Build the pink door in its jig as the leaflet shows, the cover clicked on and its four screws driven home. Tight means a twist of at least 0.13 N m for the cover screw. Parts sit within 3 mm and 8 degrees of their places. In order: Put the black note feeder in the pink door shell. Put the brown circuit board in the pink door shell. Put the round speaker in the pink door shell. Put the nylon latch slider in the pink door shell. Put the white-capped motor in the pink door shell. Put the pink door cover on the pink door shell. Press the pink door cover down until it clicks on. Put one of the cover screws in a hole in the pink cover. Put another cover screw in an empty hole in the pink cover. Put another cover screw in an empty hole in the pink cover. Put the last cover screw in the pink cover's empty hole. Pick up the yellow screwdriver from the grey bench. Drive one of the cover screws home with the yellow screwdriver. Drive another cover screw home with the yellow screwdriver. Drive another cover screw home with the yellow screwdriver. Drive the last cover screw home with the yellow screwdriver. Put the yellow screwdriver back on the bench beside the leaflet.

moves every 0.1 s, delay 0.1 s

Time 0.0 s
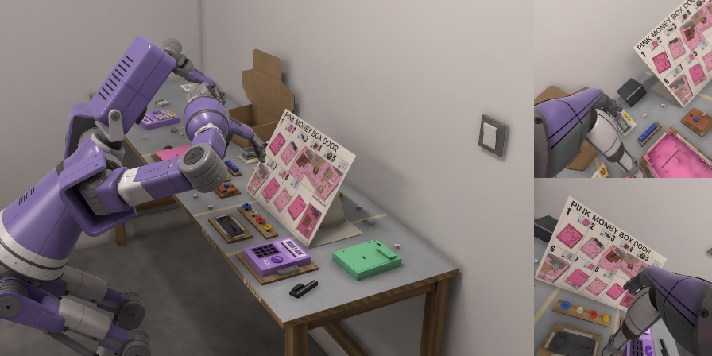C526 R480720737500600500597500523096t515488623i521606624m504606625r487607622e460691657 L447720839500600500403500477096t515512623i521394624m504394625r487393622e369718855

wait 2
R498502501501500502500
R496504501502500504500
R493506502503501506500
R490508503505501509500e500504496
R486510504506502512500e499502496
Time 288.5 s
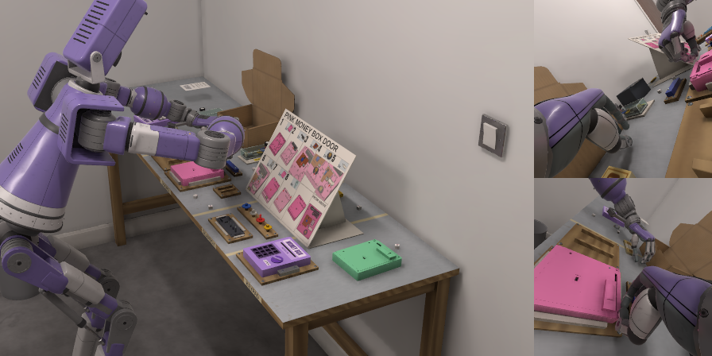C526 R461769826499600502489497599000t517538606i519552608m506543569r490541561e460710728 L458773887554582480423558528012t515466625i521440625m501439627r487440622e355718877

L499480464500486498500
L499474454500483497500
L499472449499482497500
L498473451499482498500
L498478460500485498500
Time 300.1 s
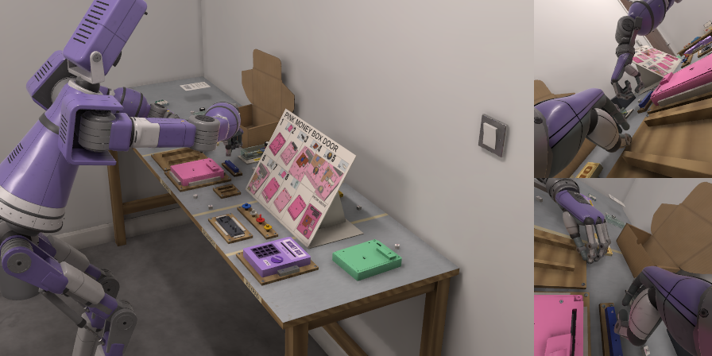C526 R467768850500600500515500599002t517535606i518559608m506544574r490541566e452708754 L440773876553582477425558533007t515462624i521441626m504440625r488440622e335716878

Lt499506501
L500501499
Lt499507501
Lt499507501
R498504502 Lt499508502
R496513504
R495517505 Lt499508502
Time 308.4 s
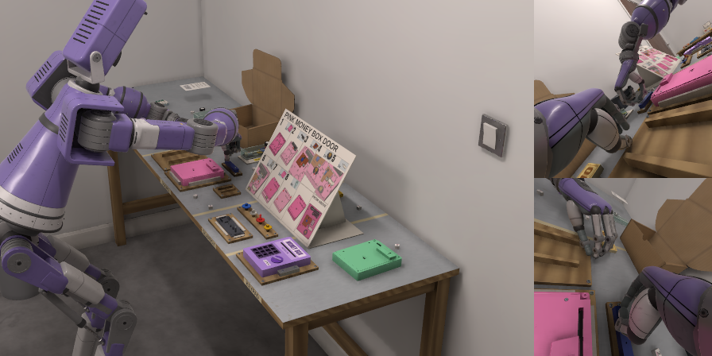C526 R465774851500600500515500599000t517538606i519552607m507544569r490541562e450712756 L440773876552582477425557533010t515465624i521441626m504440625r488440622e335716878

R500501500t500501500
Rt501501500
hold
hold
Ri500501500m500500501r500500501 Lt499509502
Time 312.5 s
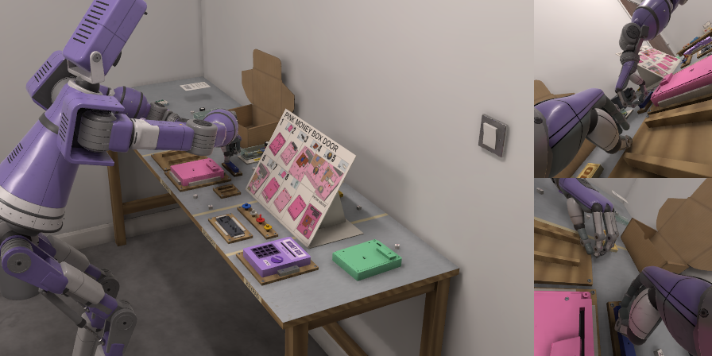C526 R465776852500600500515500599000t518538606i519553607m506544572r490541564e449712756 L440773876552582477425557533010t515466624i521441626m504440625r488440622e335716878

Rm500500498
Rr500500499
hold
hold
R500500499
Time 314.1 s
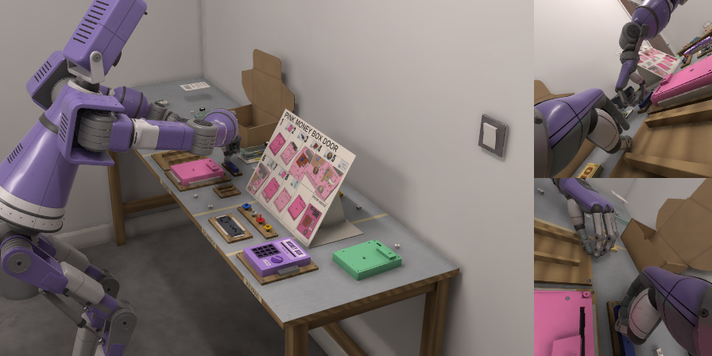C526 R465775851500600500515500599000t518538606i519552608m506544569r490541562e450712756 L440773876552582477425557533010t515465624i521441626m504440625r488440622e335716878

R500498501
R500497501
hold
R501498500
hold
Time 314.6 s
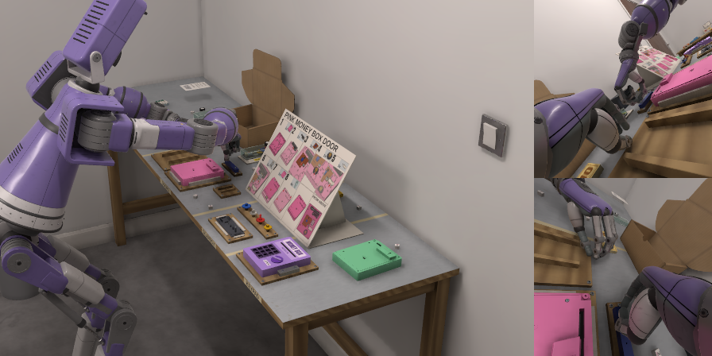C526 R465774851500600500515500599000t518538606i519552608m506544569r490541562e450711756 L440773876552582477425557533010t515465624i521441626m504440625r488440622e335716878

hold
hold
R500496500
R499491500
R496487499e505490496
R490486496e508488492
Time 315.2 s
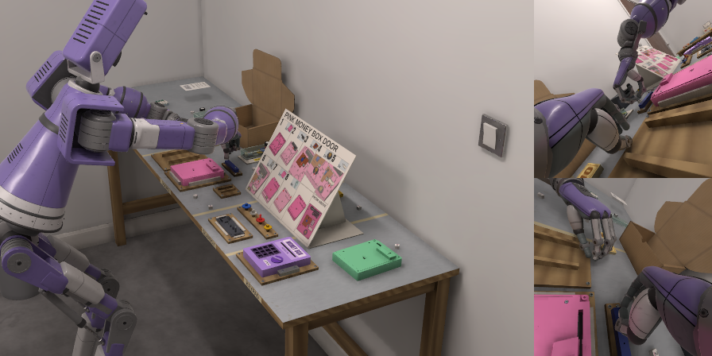C526 R465772851500600500515500599000t518538606i519552608m506544569r490541562e451710755 L440773876552582477425557533010t515466624i521441626m504440625r488440622e335716878

R479486491e510489487
R469489488e509493484
R461494485501500500500e509493482
R455498483
R452499482501500501500
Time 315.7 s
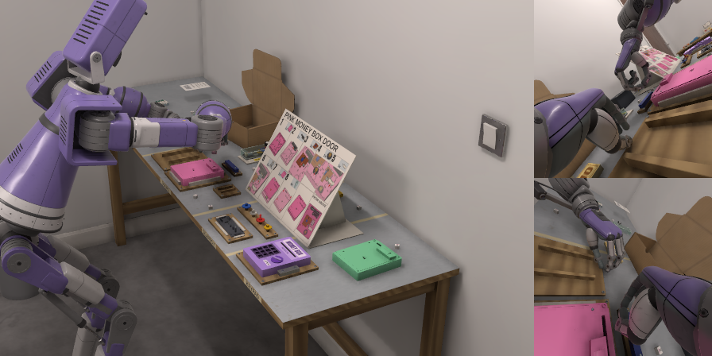C526 R450765845501600501515499599000t518538606i519552608m506544569r490541562e456705747 L440773876552582477425557533010t515465624i521441626m504440625r488440622e335716878

R454499483
R461501485
R469502488500499500500
R479505492
R485508495e499505500
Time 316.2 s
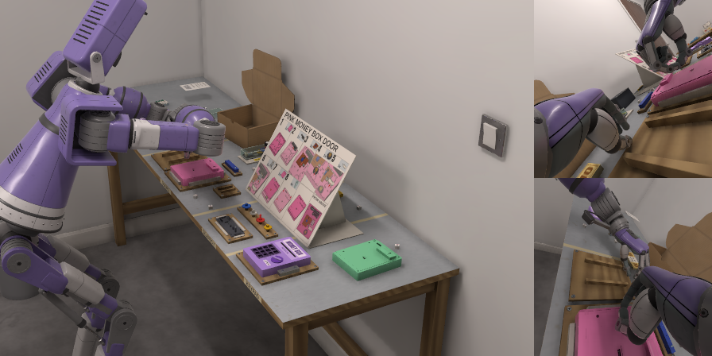C526 R429765837501600502515497599000t518538606i519552608m506544569r490541562e456709744 L440773876552582477425557533010t515465624i521441626m504440625r488440622e335716878

R487510496500500501500e498505501
R490509496
R494506498
R498503499
hold
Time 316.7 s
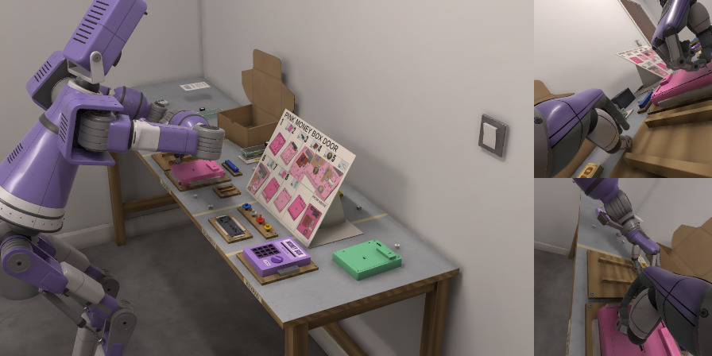C526 R424769835500600503515497599000t518538606i519552608m506544569r490541562e456711744 L440773876552582477425557533010t515465624i521441626m504440625r488440622e335716878

hold
L494497494499497496500
L486490488498495491500
L478481482496493486500
L474474478495491483500t501498499e461490494
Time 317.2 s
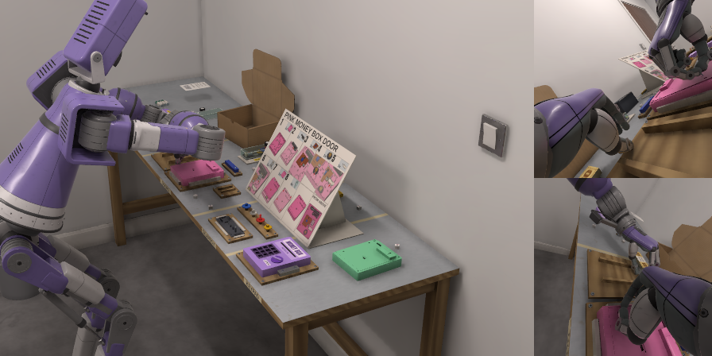C526 R424769836500600502515498599000t518538606i519552608m506544569r490541562e456711744 L435768872563575478430566527018t514474626i521441626m504440625r488440622e326715877

L471471476495490482500t501494499
L470470475495490481500t501493499
L471471475495490481500
L472471476495490481500
L477476480496491484500
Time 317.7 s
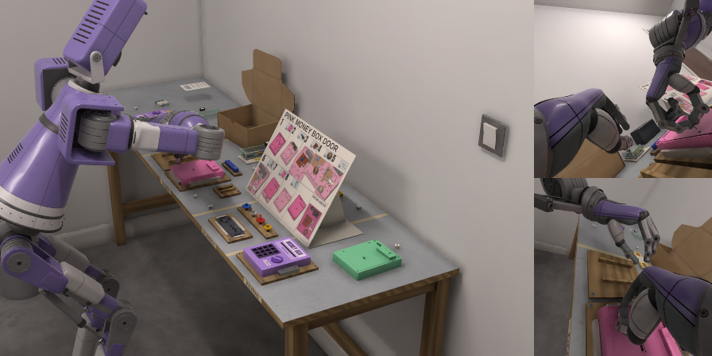C526 R424769836500600502515498599000t518538606i519552608m506544569r490541562e456711744 L422754861585551485450586511011t515467625i521441626m504440625r488440622e312708875

L483483485497493488500
L490490492498496493500
hold
hold
hold
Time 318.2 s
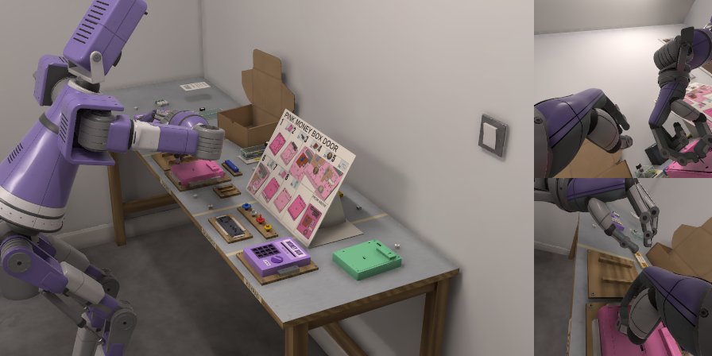C526 R424769836500600502515498599000t518538606i519552608m506544569r490541562e456711744 L416747856592538492462593504011t515466625i521441626m504440625r488440622e310703875

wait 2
R500501500
R500503500
R500504500
R500504500
R500503500
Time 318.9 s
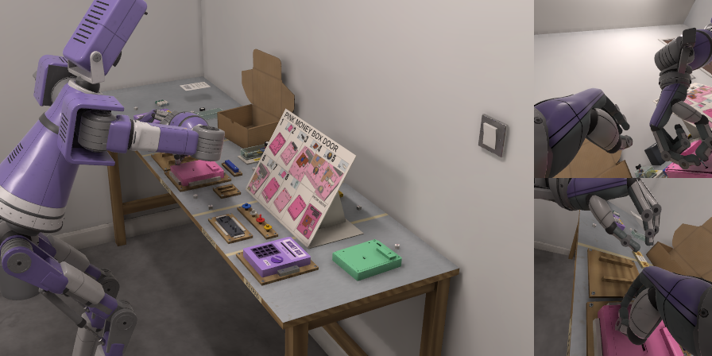C526 R424771836500600502515498599000t518538606i519552608m506544569r490541562e455712744 L416747856592538491462593504011t515466625i521441626m504440625r488440622e310703875

R500503500
hold
R500501500
R500501500
hold
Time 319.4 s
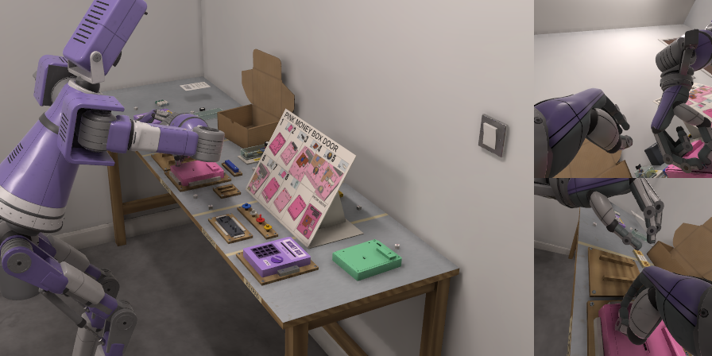C526 R424772836500600502515498599000t518538606i519552608m506544569r490541562e455712744 L416747856592538491462593504011t515466625i521441626m504440625r488440622e310703875

hold
hold
hold
hold
hold
R499501500
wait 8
Rt500501500
Rt500501500i500499500
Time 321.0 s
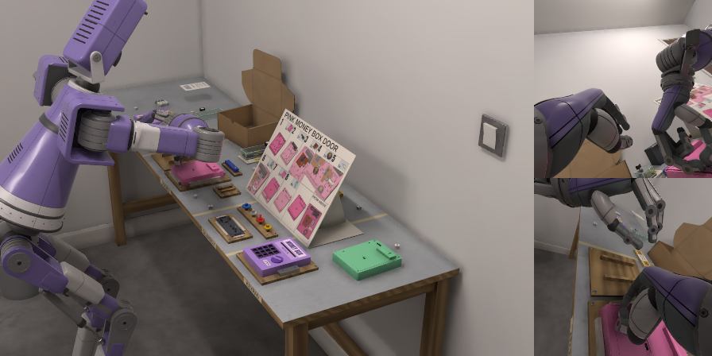C526 R424772836500600502515498599000t518538606i519552608m506544569r490541562e455713744 L416747856592538491462593504011t515466625i521441626m504440625r488440622e310703875

Rt500499500i500501500
Rt500498500i500502500
Rt500497500i500503500
Rt500497500i499506500m500500502r500500501
Rt500499500r500500503
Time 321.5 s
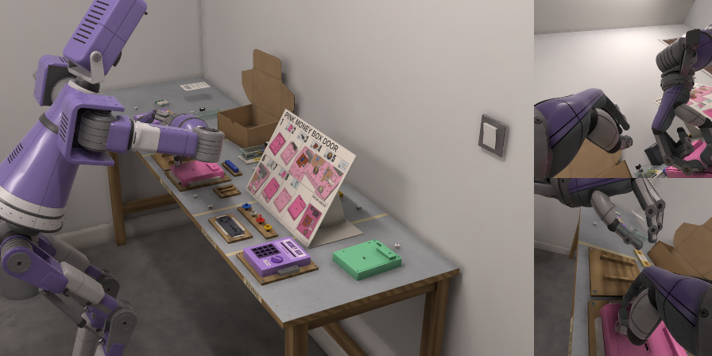C526 R424772836500600502515498599000t518535606i519554608m506544569r490541562e455713744 L416747856592538491462593504011t515466625i521441626m504440625r488440622e310703875

Rm500499503
Rm500500502r500500503
Rm500500502
Rm500501502
hold
R501497500
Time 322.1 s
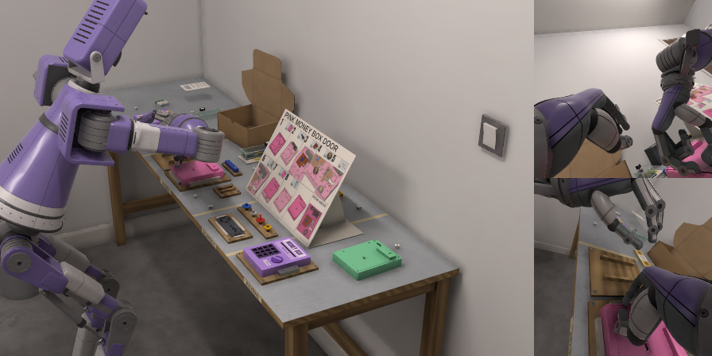C526 R424772836500600502515498599001t518535606i518559608m506544574r490540566e455713744 L416747856592538491462593504011t515466625i521441626m504440625r488440622e310703875

R502491499
R508486500
R518485500
R531488501
R541493501e507486490
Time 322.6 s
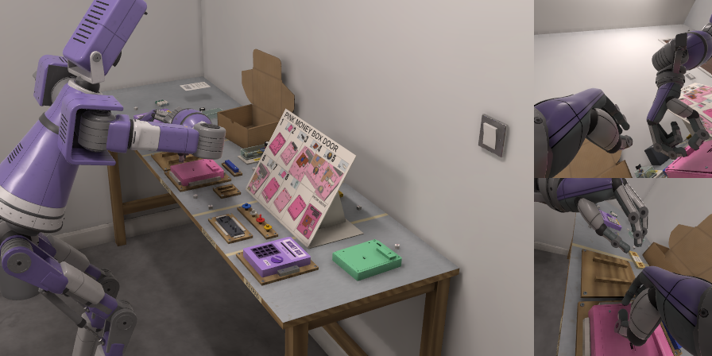C526 R431766836500600502515498599002t518535606i518559608m506544574r490540566e457708741 L416747856592538491462593504011t515466625i521441626m504440625r488440622e310703875

R547498501499500500500 L506502499500502502500
R550500500 L517507498502506505500
R551501500499500500500 L530513498503511510500
R550501501 L542519499504514514500
R545502501499500500500 L547521499505515516500
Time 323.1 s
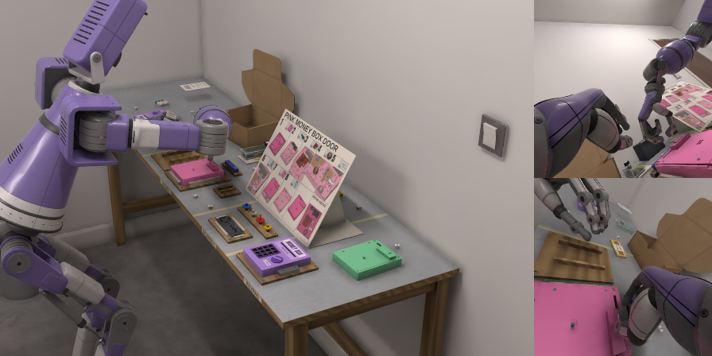C526 R457766836500600501515499599002t518535606i518559608m506544574r490540566e459704738 L427753854584550480452587513011t515466625i521441626m504440625r488440622e313713874

R537504501e499499504 L547521500505514516500e540524505
R530505500 L543519500505513516500e545513507
R525505500 L535516500504510513500e543505507
R519506500 L524511500503507509500e532500505
R511504500 L512506499501504505500
